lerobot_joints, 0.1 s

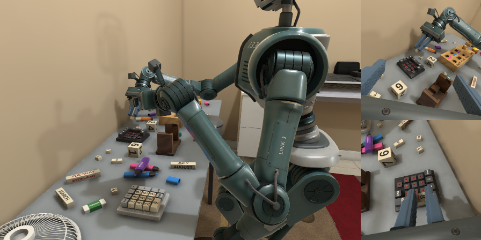R joints 49 17 -30 72 -102 82 -56, 573 -53 95, 8 76 -64, 99 -11 -1, 15. L joints 5 31 16 134 -96 75 -25, 408 185 224, 54 -78 -31, -82 -57 1, 110. Torso joints 336. Base. Camera 183 864 426, 19 -92 -35, -98 -20 0
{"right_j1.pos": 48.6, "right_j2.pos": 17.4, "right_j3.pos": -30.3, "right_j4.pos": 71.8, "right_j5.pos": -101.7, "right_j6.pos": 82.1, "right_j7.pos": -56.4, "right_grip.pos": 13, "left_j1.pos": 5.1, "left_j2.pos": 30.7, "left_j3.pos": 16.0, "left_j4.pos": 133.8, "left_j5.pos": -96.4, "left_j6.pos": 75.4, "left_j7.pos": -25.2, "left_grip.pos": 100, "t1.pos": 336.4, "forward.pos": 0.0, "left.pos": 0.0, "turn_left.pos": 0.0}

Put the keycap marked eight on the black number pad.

{"right_j1.pos": 48.7, "right_j2.pos": 16.7, "right_j3.pos": -30.7, "right_j4.pos": 70.2, "right_j5.pos": -101.9, "right_j6.pos": 81.5, "right_j7.pos": -57.6, "right_grip.pos": 9, "left_j1.pos": 5.1, "left_j2.pos": 30.6, "left_j3.pos": 16.0, "left_j4.pos": 133.8, "left_j5.pos": -96.3, "left_j6.pos": 75.4, "left_j7.pos": -25.2, "left_grip.pos": 100, "t1.pos": 336.5, "forward.pos": 0.0, "left.pos": 0.0, "turn_left.pos": 0.0}
